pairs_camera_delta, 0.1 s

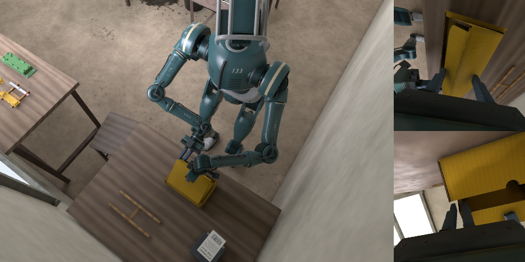R -79 148 1405, -58 80 -14, 80 52 -31, 13. L -20 205 1324, -20 35 91, -57 71 -41, 61. Base. Camera 2227, -2 -43 -90

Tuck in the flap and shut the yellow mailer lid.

R: position x=+8 y=-33 z=+8 | L: position x=+0 y=+2 z=+1 rotation rx=-0.9 ry=-0.6 rz=+0.3 grip=-5
